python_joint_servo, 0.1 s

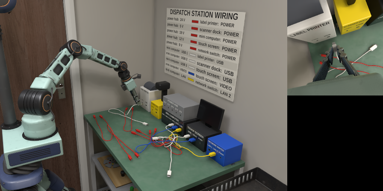R joints -50 59 -36 69 24 39 22, 680 312 85, 42 -3 -91, -6 -100 1, 16. Torso joints 342. Base. Camera -63 -1112 730, 45 82 -35, 88 -48 1
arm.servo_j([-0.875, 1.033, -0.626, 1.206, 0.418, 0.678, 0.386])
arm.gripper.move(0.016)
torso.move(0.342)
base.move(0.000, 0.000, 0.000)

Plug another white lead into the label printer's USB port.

arm.servo_j([-0.822, 1.104, -0.588, 1.095, 0.421, 0.687, 0.348])
arm.gripper.move(0.000)
